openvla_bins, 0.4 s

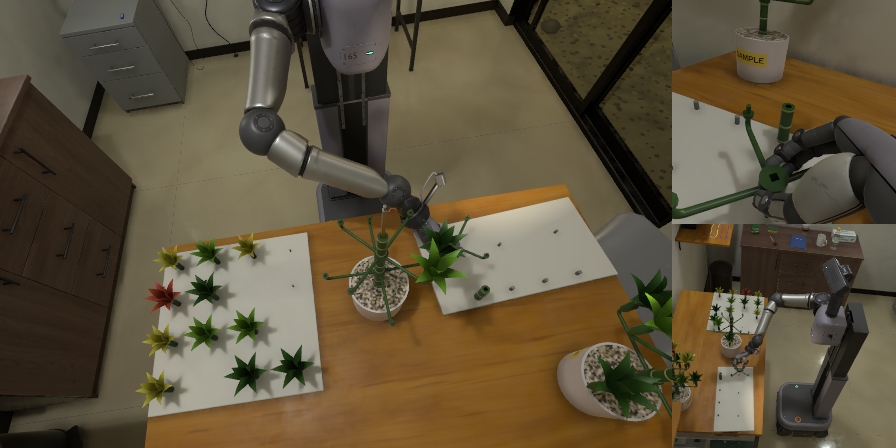R 273 48 779, 70 23 68, 19 86 -48, 18, tips 12 24 104, 20 54 105, 6 55 105, -8 35 47. Base. Camera 807, -9 -47 -88

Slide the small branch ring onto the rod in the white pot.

106 81 83 132 144 160 9 128 128 128 128 128 128 127 127 128 128 129 128 128 128 128
